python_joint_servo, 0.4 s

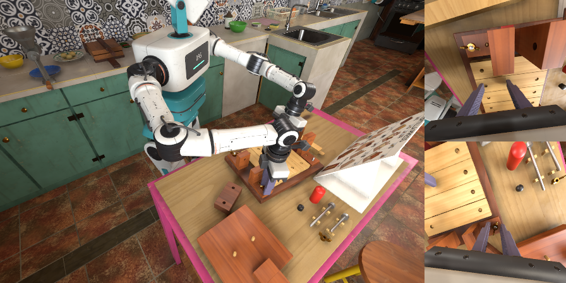R joints 81 43 -81 78 -97 91 9, 547 -283 68, 0 0 -100, 43 -90 0, 29. L joints 79 -4 -73 44 87 -91 -80, 530 -62 71, -18 -25 -95, 81 -59 0, 64. Torso joints 384. Base. Camera 533 -749 678, -29 68 -68, 92 40 1
right.servo_j([1.411, 0.746, -1.417, 1.355, -1.690, 1.589, 0.152])
right.gripper.move(0.029)
left.servo_j([1.371, -0.066, -1.268, 0.767, 1.516, -1.588, -1.399])
left.gripper.move(0.064)
torso.move(0.384)
base.move(0.000, 0.000, 0.000)

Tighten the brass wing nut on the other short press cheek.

right.servo_j([1.412, 0.750, -1.416, 1.364, -1.689, 1.591, 0.155])
right.gripper.move(0.000)
left.servo_j([1.371, -0.067, -1.269, 0.764, 1.516, -1.589, -1.400])
